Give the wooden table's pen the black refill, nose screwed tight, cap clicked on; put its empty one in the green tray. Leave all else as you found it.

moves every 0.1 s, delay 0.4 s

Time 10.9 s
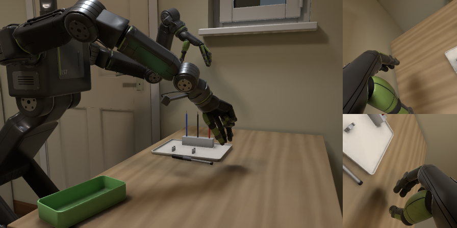C510 R539559467534591477551503586024t515527624i524566625m506566625r490540566l479539560e447476446 L524504568499600500403499526096t515512623i521394624m504394625r487393622l472396602e478513617

R487506508506500508500e499514497
R488505507505500507500e500511499
R489503506504500506500e500509499
R490502506504500506500e500510499
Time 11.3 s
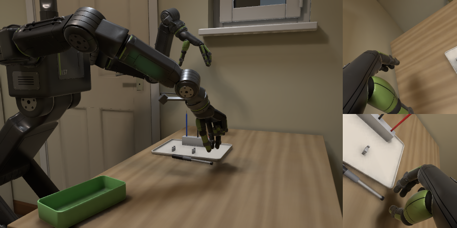C510 R530565473515598489553501585024t515527624i524566625m506566625r490540566l479539560e447482444 L524504568499600500404499526096t515512623i521394624m504394625r487393622l472396602e478513617

R492502505504500505500
hold
hold
hold
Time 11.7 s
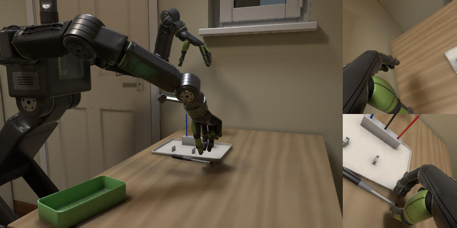C510 R525568477503600497553501585024t515527624i524566625m506566625r490540566l479539560e447487443 L524504569499600500403499526096t515512623i521394624m504394625r487393622l472396602e478513617

hold
hold
R498498500
hold
R498498499
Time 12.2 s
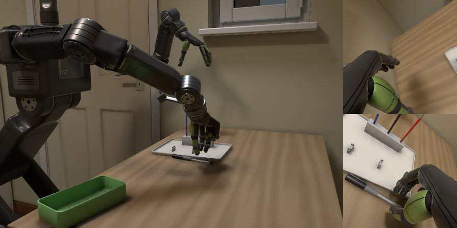C510 R523569478500600500553500585024t515527624i524566625m506566625r490540566l479539560e447488443 L524504568499600500403499526096t515512623i521394624m504394625r487393622l472396602e478513617

hold
hold
R501504499t500502500i500498501m500498500
R504509498t500505499i500499500m500497499l500500499
R503511499t500502500i500498500m500499500
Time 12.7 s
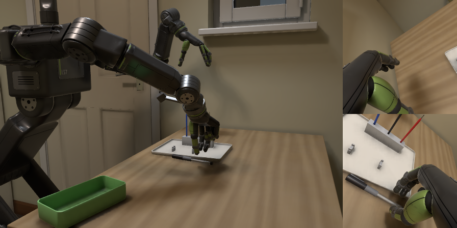C510 R523568478500600500553500585024t515527624i524566625m506566625r490540566l479539560e446487442 L524504569499600500403499526096t515512623i521394624m504394625r487393622l472396602e478513617

R501510499500499500500
R500509499
R499509500
R499508500
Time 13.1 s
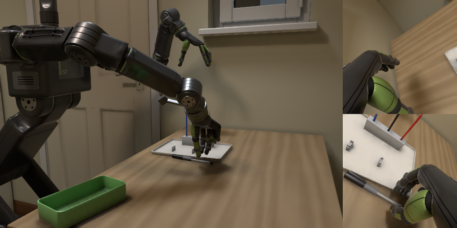C510 R524571478500600500553500585020t515530624i523565625m506564625r490540566l479539560e447490443 L524504568499600500403499526096t515512623i521394624m504394625r487393622l472396602e478513617

R499508500
R498504500
hold
Rm501503501
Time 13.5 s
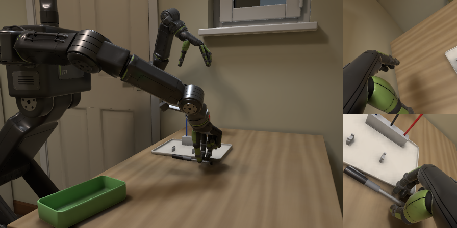C510 R525576478500600500552500585020t515529624i524564625m506564625r490540566l478539559e448495446 L524504568499600500403499526096t515512623i521394624m504394625r487393622l472396602e478513617

hold
hold
R498501501m500504502
R498499502t500505500i500496500m500498501
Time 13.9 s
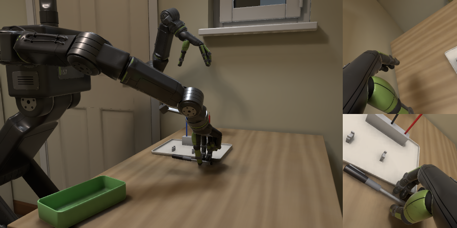C510 R525577478500600501552499585019t515529624i524564625m506562625r490540566l478539559e448496446 L524504568499600500403499526096t515512623i521394624m504394625r487393622l472396602e478513617

R499499502m500497501
R499499502t500505500i500495500m500496500
Rt500505500i500495500m500495500
Rt500505500i500495500m500495500
Rt500505500i500495500m500495500
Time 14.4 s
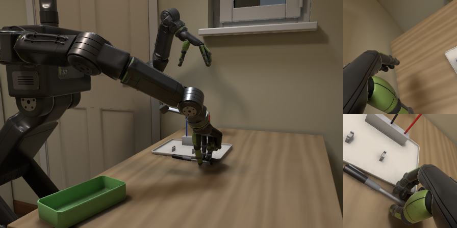C510 R525576478500600501553499585018t515530625i524563625m506562625r490540566l478539559e448496446 L524504568499600500404499526096t515512623i521394624m504394625r487393622l472396602e478513617

Rt500502500i500499500m500499500
Rt500506498i499498499m500498499r500500499
Rt501508497i499497498m500497498r500500497l501501498
Rt501509497i499495498m500495498
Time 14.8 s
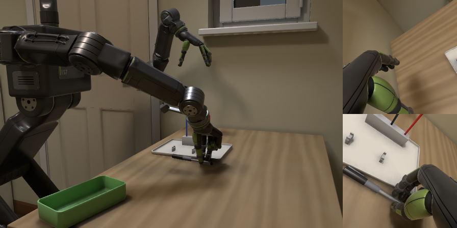C510 R525576478500600500552500585006t515536625i524557626m506557626r490540566l478539559e448495446 L524504569499600500403499526096t515512623i521394624m504394625r487393622l472396602e478513617

Rr500500497l501500497
Rm499495498r500501497l500500498
Rl500500498
hold
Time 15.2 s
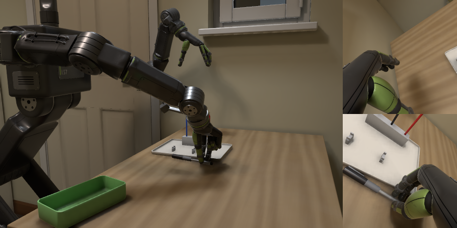C510 R525576478500600500552500585004t515537625i523556625m506556626r490540565l479539559e448495446 L524504569499600500403499526096t515512623i521394624m504394625r487393622l472396602e478513617

R498499499
R497498496
R494497492
R492497488
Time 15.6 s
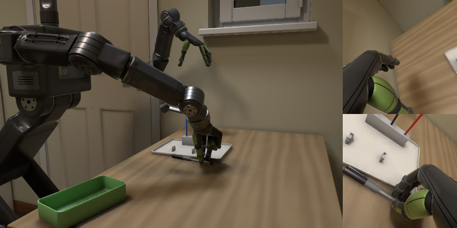C510 R525576478500600500552500585003t515538624i524556625m506556625r490541561l479540555e448495446 L524504569499600500403499526096t515512623i521394624m504394625r487393622l472396602e478513617

R490498486
R491500488
R494501492
R497500496
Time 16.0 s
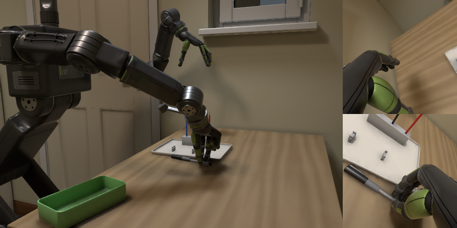C510 R524576476500600500552500585003t515538624i524556625m506555625r490541561l479540555e448495445 L524504569499600500403499526096t515512623i521394624m504394625r487393622l472396602e478513617

hold
R498500499
hold
Rt500506498i500497499m500497498r500501499l500501499
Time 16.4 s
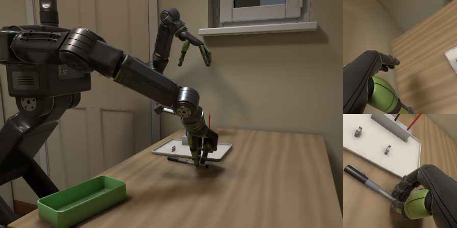C510 R521576472500600500552500585003t515538624i523556625m506555625r490541561l479540555e445494440 L524504568499600500403499526096t515512623i521394624m504394625r487393622l472396602e478513617

Rt500502500i500499500m500499500r500500499l500500499
Rt500499500i500501500m500501500r500499500l500499500
Rt500497500i500503500m500503500r500500501l500499501
Rt500495500i500505500m500505500
Rt500489500i501512500m500512500r500500502l501500502
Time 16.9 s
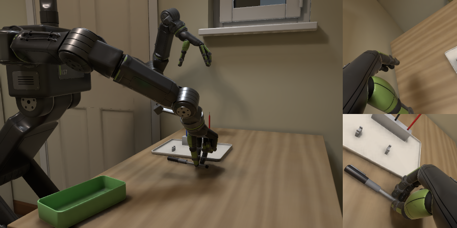C510 R521576471500600500552500585003t515537624i524556625m506555625r490541560l478540555e445494440 L524504569499600500403499526096t515512623i521394624m504394625r487393622l472396602e478513617

Rt500491500i500510500m500510500
Ri500506500m500506500r500500502
Rt500499500i499501500r500500502l500500502
Rr500500502
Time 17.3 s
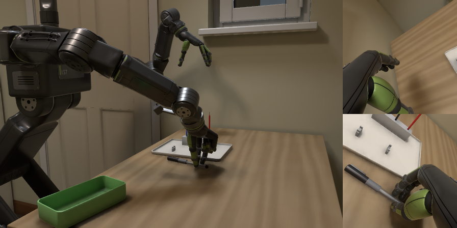C510 R521577471500600500552500585011t515533625i524560625m506559625r490541561l478539555e445494440 L524504568499600500403499526096t515512623i521394624m504394625r487393622l472396602e478513617

Ri500499500r500500502l500500502
Rr500500502
hold
hold
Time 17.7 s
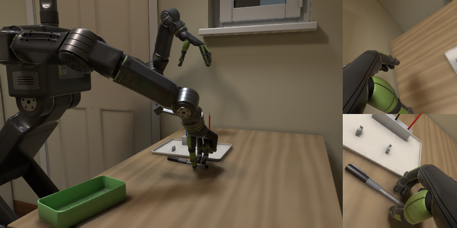C510 R521577471500600500552500585027t515526625i524568625m506568625r490541564l479539558e445494440 L524504568499600500404499526096t515512623i521394624m504394625r487393622l472396602e478513617

R496497502
R492496504
R488497506
R485498508
R484499509
R484498509e494496491
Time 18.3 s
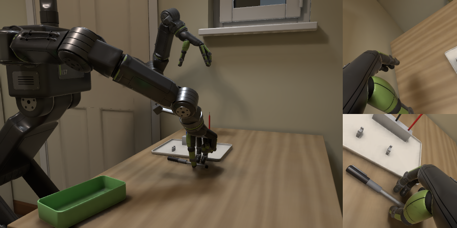C510 R520576472500600500552500585026t515526625i524567625m506568625r490541566l479539559e445493440 L524504568499600500403499526096t515512623i521394624m504394625r487393622l472396602e478513617

R486499508
R490499505
R495498503
hold
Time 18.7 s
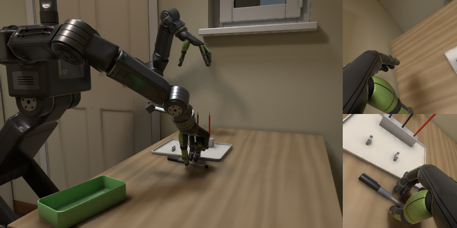C510 R514576475500600500552500585026t515526625i524567625m506568625r490541566l479539559e442489436 L524504568499600500403499526096t515512623i521394624m504394625r487393622l472396602e478513617

hold
R499501501500502500500
R499502502500504500500
R499501502
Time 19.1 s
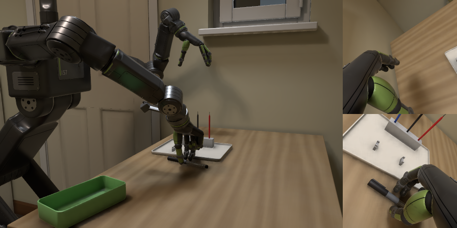C510 R511576478500600500552500585026t515526625i524567625m506568625r490541566l479539559e441488434 L524504568499600500403499526096t515512623i521394624m504394625r487393622l472396602e478513617

hold
hold
hold
Rt500506500i500495500m500495500
hold
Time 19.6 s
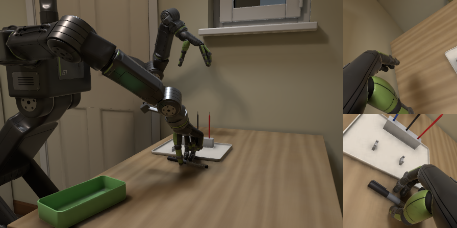C510 R511576478500600500555500583026t515526625i524567625m506568625r490541566l479539559e441487434 L524504568499600500403499526096t515512623i521394624m504394625r487393622l472396602e478513617

Rt500506500i500495500m500495500
Rt500506500i500495500m500495500
Rt500506500i500495500m500495500
Rt500506500i500495500m500495500
Rt500501499i500499500m500497500
